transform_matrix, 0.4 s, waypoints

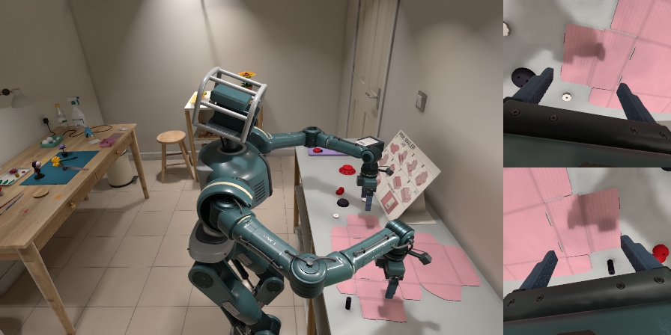R 542 -224 111, -1 10 -100, 0 -100 -10, 100. L 542 195 112, -1 -10 -99, 0 -99 10, 100. Base. Camera 277 -982 935, -16 86 -49, 99 15 -5
right matrix: 1.000 0.004 -0.006 0.542 0.005 -0.995 0.097 -0.224 -0.006 -0.097 -0.995 0.111; gripper: 0.100
left matrix: 1.000 -0.004 -0.005 0.542 -0.005 -0.995 -0.101 0.195 -0.005 0.101 -0.995 0.112; gripper: 0.100
base: 0.000 0.000 0.000

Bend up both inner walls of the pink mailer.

right matrix: 1.000 0.005 -0.005 0.544 0.005 -0.995 0.097 -0.248 -0.004 -0.097 -0.995 0.037
left matrix: 1.000 -0.004 -0.004 0.544 -0.004 -0.995 -0.102 0.201 -0.004 0.102 -0.995 0.036
